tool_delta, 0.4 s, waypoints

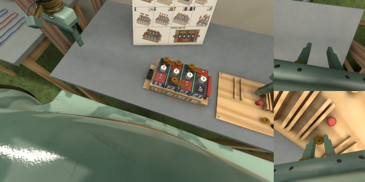R 580 468 193, 0 100 0, -79 0 -61, 23. L -249 323 354, 0 100 0, -89 0 45, 42. Base. Head 19 68. Camera 498, 0 92 38, 100 0 0

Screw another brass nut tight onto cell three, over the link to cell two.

R472537444500500446477 L500500500 B500500500
